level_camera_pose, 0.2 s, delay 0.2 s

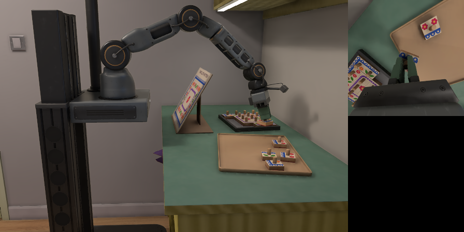R 381 303 1214, 28 95 -14, -42 -1 -91, 11. Base. Camera 406, 0 24 97, 100 0 0
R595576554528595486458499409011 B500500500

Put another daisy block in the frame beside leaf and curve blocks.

R591576578524595480435500424000
